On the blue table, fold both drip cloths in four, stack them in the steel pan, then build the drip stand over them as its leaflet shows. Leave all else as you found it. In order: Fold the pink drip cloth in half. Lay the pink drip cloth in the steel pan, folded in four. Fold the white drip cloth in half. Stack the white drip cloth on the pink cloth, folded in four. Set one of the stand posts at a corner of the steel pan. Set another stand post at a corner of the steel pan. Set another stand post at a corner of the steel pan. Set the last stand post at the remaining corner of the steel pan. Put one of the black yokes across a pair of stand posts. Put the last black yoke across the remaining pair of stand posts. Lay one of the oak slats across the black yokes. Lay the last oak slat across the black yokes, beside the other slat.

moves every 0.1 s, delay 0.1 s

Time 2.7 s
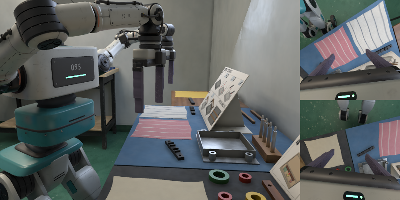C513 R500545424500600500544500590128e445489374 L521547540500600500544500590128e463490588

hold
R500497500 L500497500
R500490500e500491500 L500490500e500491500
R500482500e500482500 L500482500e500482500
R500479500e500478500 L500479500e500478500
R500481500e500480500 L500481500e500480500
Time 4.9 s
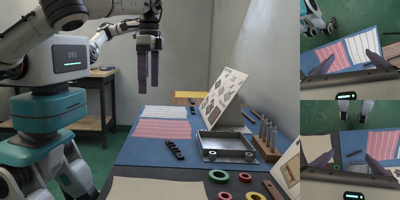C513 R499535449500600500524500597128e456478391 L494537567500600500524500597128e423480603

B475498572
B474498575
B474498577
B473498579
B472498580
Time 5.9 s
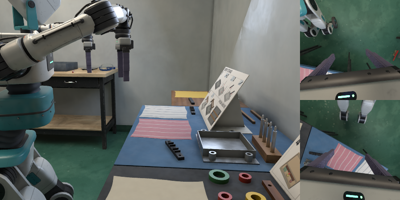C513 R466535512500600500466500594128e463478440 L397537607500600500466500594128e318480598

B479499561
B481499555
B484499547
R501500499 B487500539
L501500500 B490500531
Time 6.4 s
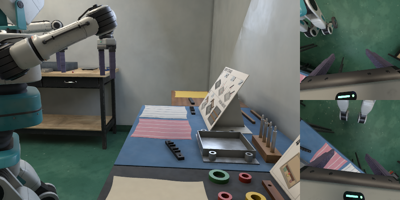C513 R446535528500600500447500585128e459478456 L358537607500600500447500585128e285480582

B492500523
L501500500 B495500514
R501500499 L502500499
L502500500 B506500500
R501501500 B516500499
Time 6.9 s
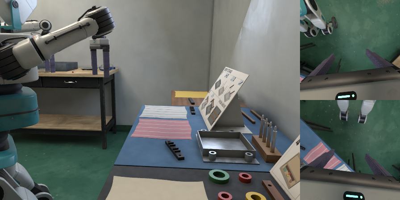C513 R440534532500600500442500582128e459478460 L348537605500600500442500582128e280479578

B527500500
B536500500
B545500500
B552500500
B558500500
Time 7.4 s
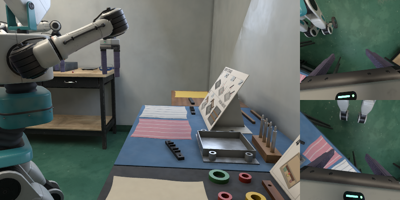C513 R456535543500600500442500582128e476478472 L363537616500600500442500582128e297479590

B562500500
B565500500
B566500500
B566500500
B563500500
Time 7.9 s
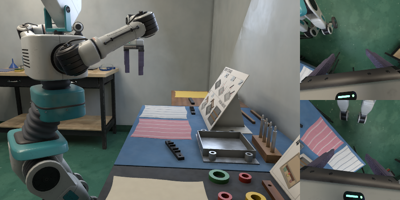C513 R485535563500600500442500582128e505478493 L393537637500600500442500582128e326479611

B559500500
B554500500
B548500500
B539500500
B530500500
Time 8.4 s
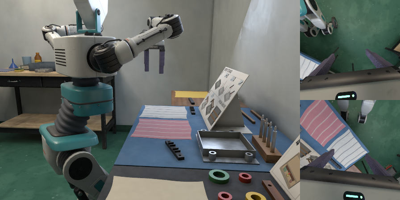C513 R510535581500600500442500582128e529478510 L418537654500600500442500582128e350479628

B520500500
B510500500
B503500497
B500500488
B499500476
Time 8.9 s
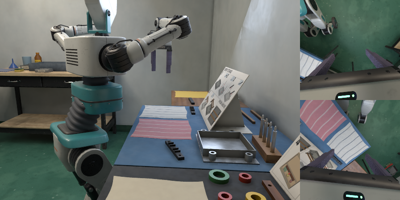C513 R516535585500600500443500582128e533478511 L424537659500600500443500582128e356479632

B500500463
R501500499 L501500500 B500500453
B501500444
L501500499 B501500436
R501500499 B500500430
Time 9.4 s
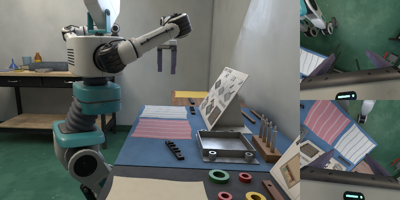C513 R526535568500600500458500591128e529478491 L448537657500600500458500591128e378479643

B500500427
L500500500 B500500425
B500500425
B500500427
B500500431
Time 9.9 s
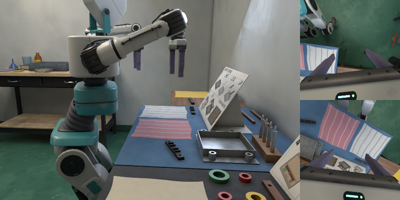C513 R535535538500600500485500599128e517478463 L486537645500600500485500599128e415479652

B500500437
B500500446
B500500455
R499500501 L499500501 B500500465
B500500477
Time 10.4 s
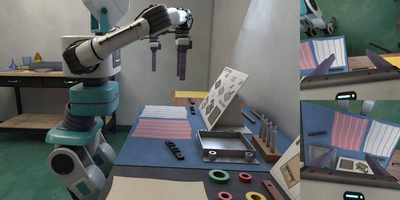C513 R536535514500600500506500600128e503478446 L511537629500600500506500600128e441479652

R500500501 B500500489
R500500502 L499500501
R500500501
hold
hold
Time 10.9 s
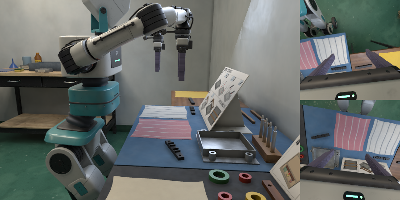C513 R536535511500600500509500600128e502478445 L513537627500600500509500600128e443479651

R500500500
hold
L502503500500500499500
L505506499499500498500
L508510499499501497500
L512514499498501496500
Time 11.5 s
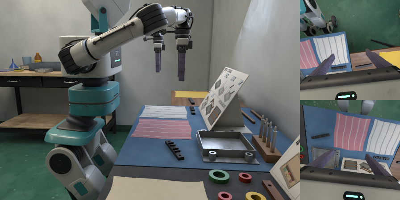C513 R536535511500600500509500600128e502478445 L515539627503600499510501600128e443481652

L515517497497501495500
L517520496497502494500
L520523493497503493500
L523526490497503492500
L525528487496504490500
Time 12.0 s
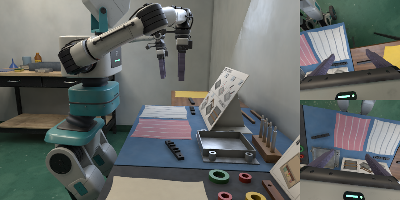C513 R536535511500600500509500600128e502478445 L526551624514599493514505599128e446489655

L526529482495505489500
L527530476495506488500e508521504
L529530470494508487500e511526504
L529528463493509486500e512526503
L527525454491511485500e512524502
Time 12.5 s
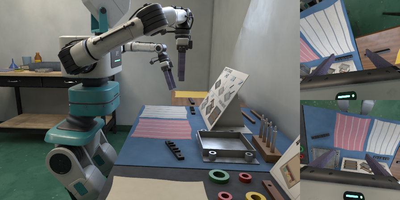C513 R536535511500600500509500600128e502478445 L541568609534592479529510595128e451502657

L523522445490513484500e513524501
L519518436489514483500
L513511426487516482500
L506503418486517481500e520528495
L504493422486515480500e521523493
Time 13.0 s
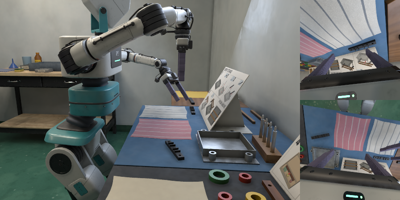C513 R536535511500600500509500600128e502478445 L550576572551570449559515579128e461518656

L508482441488510480500
L511476462490506482500
L510473471491504483500
L506472471491504484500e507511496
L500470468490507485500e509509495
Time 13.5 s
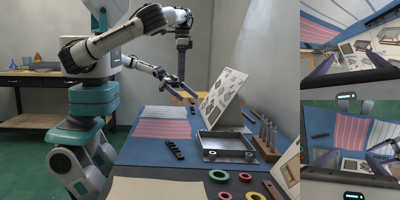C513 R536535511500600500509500600128e502478445 L555563548562538431573506568128e467526653

L492470466490509485500e507510496
L485472466490511486500e506512495
L477473465491514487500e506513494
L471476465492515488500e506513494
L465481466493516489500e506514493
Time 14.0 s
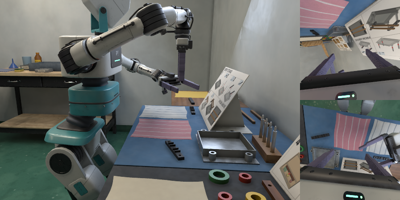C513 R536535511500600500509500600128e502478445 L545548529550510414587496550128e471532650

L460486468495518490500e506513493
L454492469497520491500e506512494
L453498473499519491500e506512493
L450500475501521487500e508512492
L443498474504526473500e515509489
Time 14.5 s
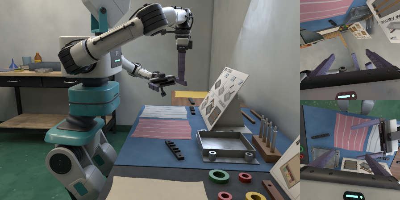C513 R536535511500600500509500600128e502479445 L521544512516499401596479516128e475539646

L436500476506531455500
L435509483506535444500
L442521494505536442500e531495481
L454531504505536445500e531491481
L466538512506536448500e529489482
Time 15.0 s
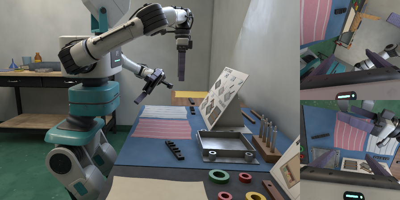C513 R536535511500600500509500600128e502478445 L489552505462524411527411464128e490539636

L480543519507535452500e528486480
L495543524508534456500e526485481
L507540528509533460500e523484482
L516535530510531464500e520483484
L524529530511529467500e519481483
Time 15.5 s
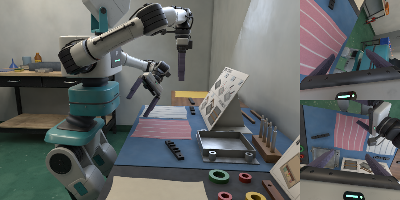C513 R536535511500600500509500600128e502478445 L487574519456573449432435466128e503531627

L529523529512527471500
L532516528512524474500
L533509526512521477500
L531504523512518481500
L529501519511515484500
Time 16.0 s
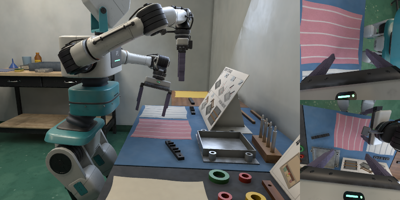C513 R536535511500600500509500600128e502478445 L504582534482597483402481495128e510522620

L526499517510512486500
L522497514508510489500
L516497510506508492500
L511497507504505495500
L506498504503502497500
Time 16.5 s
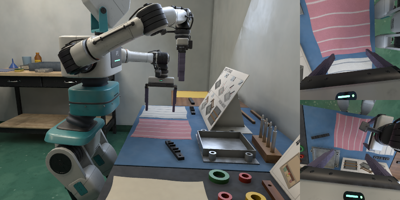C513 R536535511500600500509500600128e502478445 L515581541499600499401499511128e512517617

hold
hold
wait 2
R503502500500499499500
R507505500501498498500
R511509500502497497500
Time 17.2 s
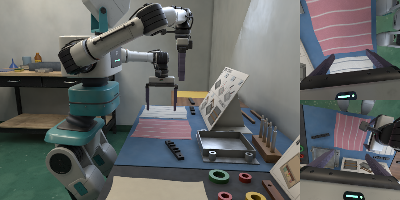C513 R537535512501600500508500600128e502479445 L515580541500600500401500511128e513516616

R515512499503496495500
R519515500504495493500
R523518500504493491500
R527520500504491489500
R529522500505490488500e502521484
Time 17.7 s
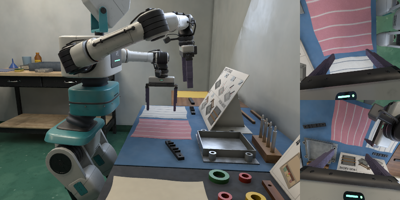C513 R547543511513599507497493600128e503485440 L515580541500600500401500511128e513516616

R531523500505488486500e502526482
R532523500505486484500e500525481 L501500500
R531522501504484482500e498525480
R529522502503483480500e496529478
R525521503503481479500e494532477
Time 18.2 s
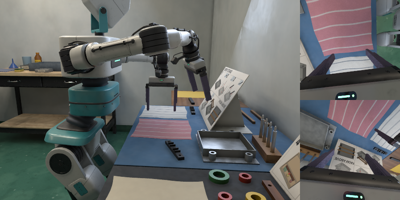C513 R564556512537590523468490594128e503500429 L516580541500600500401500511128e513516616

R520518505502479477500e491530476
R514515507501477475500e489531477 Le500500500
R506513510500475474500e485533475
R497511512500473473500e483533477
R488504515499473470500e480529476
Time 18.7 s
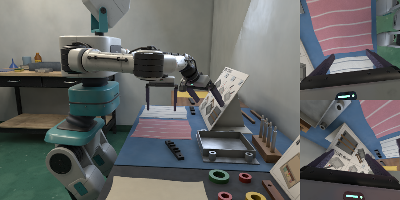C513 R571565516558566547430511571128e497517416 L516580541500600500401500511128e513516616

R493478517499475465500e483517481
R500449518500476461500e488502486
R496438519499475460500e492491489
R481444520496473461500e492489489
R465457519493471462500e492490490
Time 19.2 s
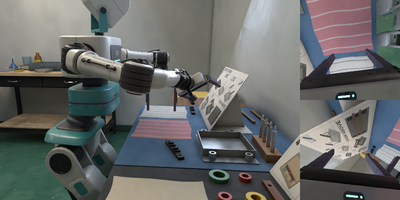C513 R567546526560525576431565533128e490518408 L516581541500600500401500511128e513516616

R453471515490469463500
R445488510487468465500
R440504502485467467500e490493491
R439520493482467470500e489494491
R442535482479468474500e490493491 Le500499500
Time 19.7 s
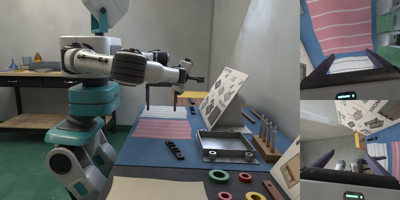C513 R538538530518518597484598485128e485513402 L516581541500600500401500511128e513516616

R447544471477468476500e491492492
R451549464476468479500e494494494
R448544471477467481500e501498500
R448538480479466482500e509502506
R457535480480467483500e512505510 Le500501500
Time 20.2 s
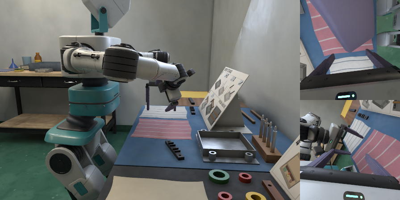C513 R509561515478558579545578456128e483511401 L516580541500600500401500511128e513517616

R470532475481470484500e512505510 Le500498500
R481528471481474484500e510505510
R491524470482477484500e510505510
R500520471483480485500e509506509
R507515472484483485500e508504508
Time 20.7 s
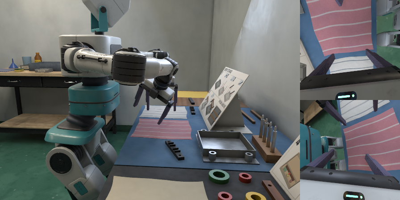C513 R497577500471588538585542468128e488514405 L516581541500600500401500511128e513516616

R511510475486486486500e507504508
R513507478487489487500e506505507
R514504481489491488500e505501506 L500500500
R513501484490492490500e505503506
R512499487492494492500e504503505
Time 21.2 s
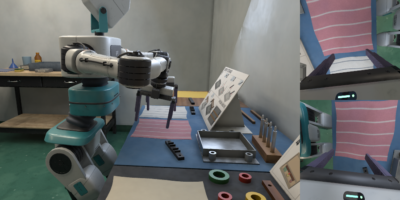C513 R504581487490599510598512483128e491516409 L516581541500600500401500511128e513516616

R511499490494496493500e503501504
R508499492495497494500e502502503
R505499495497498496500
R502500498
R501500499499500500500
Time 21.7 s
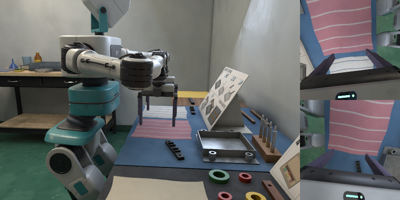C513 R509581483500600501599500489128e491517409 L516580541500600500401500511128e513516616

hold
hold
hold
R502511499500500500460 L502511499500501500460
R504522498500500500460 L505522498500501500460
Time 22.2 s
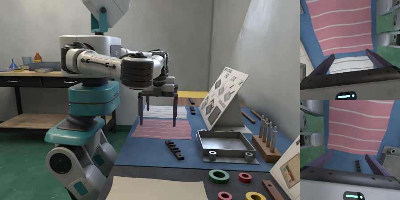C513 R509581483500600500599500489128e492517410 L516581541500600500401500511128e513517616

R504526497500500500460 L505526498500500500460
R503524498 L503525499
R501519499 L501519500
R501512500501500500460 L500512500
R500506500501500500460 L500506500500500500460
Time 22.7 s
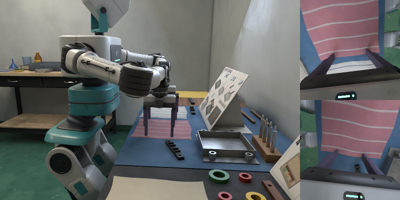C513 R510593482500600500599500488078e490523409 L517593541500600500401500512113e512523615

R500502500500500499476 L500502500500500500490
R499501500 L500502500500500500490
R499501500500500500497 L500502500500500500490
R500501500500500501490 L500502500500500500490
L500502501500500500490
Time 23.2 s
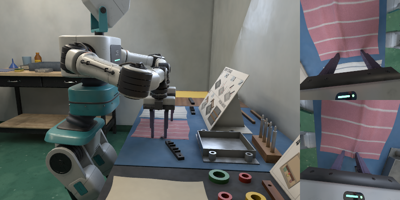C513 R510594482500600501599500488036e490523409 L517594540500600500401500512085e512523615

R500501500500500500509 L500502501500500500490
L500502501500500500490
L500502501500500500490
hold
L500502501500500500490
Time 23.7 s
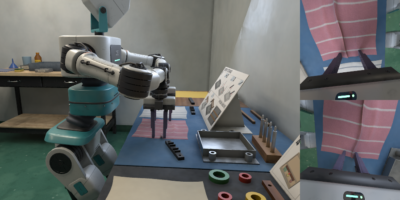C513 R510594482500600501599500488044e490523409 L517594540500600500401500512067e512523616

L500502501500500500490
L500502501500500500494
R501502499
R501502499499500500500 L501503501501500500494
R501502499499500500494
hold
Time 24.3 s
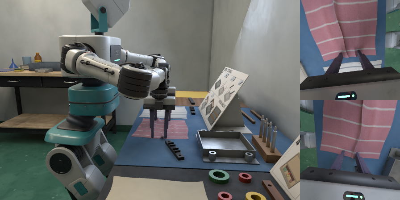C513 R510594482500600500599500488044e490523410 L517594540500600500401500512060e512523616

L500503501500500500494
hold
L501503500500500500494
R500502499500500500494
L501503501500500500494
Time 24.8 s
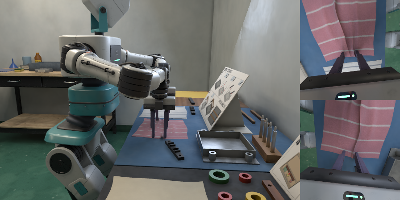C513 R511594482500600500599500488033e490523409 L517594540500600500401500512045e512523616

R500502500500500500494
L500503501501500500494
R500502500500500500494
L500503500500500500494
R500502499499500500494
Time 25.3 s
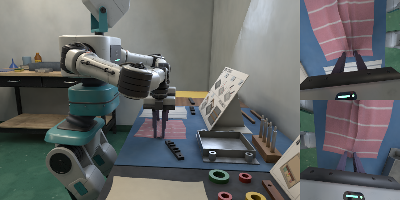C513 R510594482500600500599500488023e490523409 L517594540500600500401500512030e512523616

L500503501500499501494
R500502499500500500494
L501503501500500500494
R501502499500500500496
L500503501501500500494
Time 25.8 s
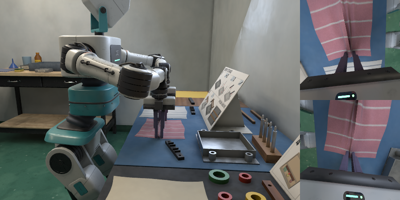C513 R510594482500600500599500488006e490523409 L517594540500600499401500512020e512523616

R500502499499500500497
L500503501500500500494
hold
L500503501500500501497
hold
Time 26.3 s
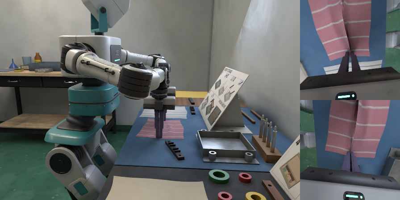C513 R510594482500600500599500489004e490523410 L517594540500600499401500512005e512523616

R500502499500500500504 L500503501501500500497
hold
hold
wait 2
L500503501500500500504
hold
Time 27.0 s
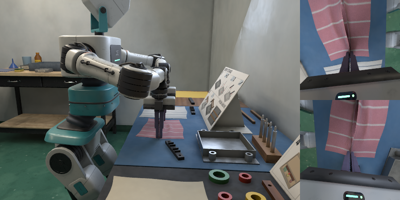C513 R510594482501600500599499489004e490523409 L518594540500600499401500512004e512523616

hold
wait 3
R498492500 L497492502
R495481500 L495481502
R493470500 L493470502
R491465501 L491465502
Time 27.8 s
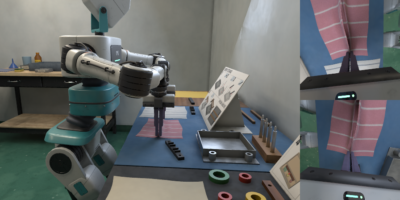C513 R509588482501600500599499489004e490520409 L516588541500600499401500512004e512519616

R489464501500500501500 L489464502501499501500
R486465502500500502500 L487465502501500502500
R481466502500500503500 L482466503501500503500
R476467503499500504500 L477467504501500503500
R473469503500500504500 L473469504501500504500
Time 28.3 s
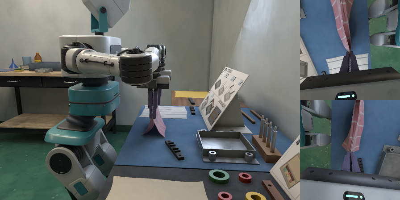C513 R501569483498600501599502488004e492511409 L508569542498600500401498512004e513510616

R473475503500500505500e501484501 L472474504501500505500
R484494501500500508500 L484494502501500508500
R498514501501500510500 L499514501502500510500
R513525499501501511500 L513525499502500511500
R522527497501501510500 L521527497501500510500
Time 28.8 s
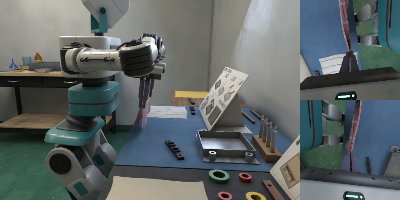C513 R493564484485599502598515489004e492511410 L500564543484599502402484512004e513512615

R526526496501500509500 L525526497501500509500
R527526495501500509500 L527526497501500509500
R527526495501500509500 L528526496501500509500
R528526496501500509500 L528526497501500508500
R529525496501500508500 L528525497502500508500
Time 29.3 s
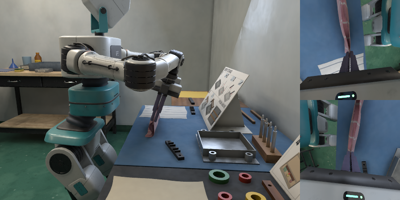C513 R507578482466594504593534489004e495520415 L514578541466594503407466511004e515521609

R528524496501500508500 L527524497502500508500
R526522496501500506500 L525521497501500506500
R523518496501500504500 L523518498500500505500
R520514496500499503500 L521514498500500503500
R517511497500499502515 L517511498501500502514
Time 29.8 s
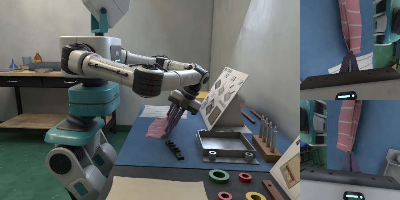C513 R521589481454589506588546490004e500525424 L528589539453588505412453510004e518526598

R510507498500500501500 L510506499
L503502500
hold
hold
hold
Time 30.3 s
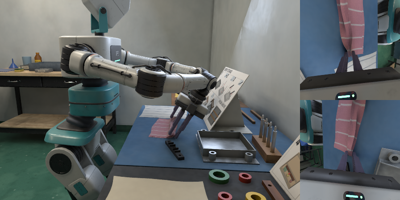C513 R524591480452588506587548490019e501526426 L531591539452588506413452510018e519526595

R502499500 L501499500e501494500
R507492500 L507492499e503489495
R511485500500501499503e505486504 L513486498499501500504e504484492
R505484502500506496500e499485492 L514485495498506497500e504483491
R494487505500512493507 L513486493497510494507
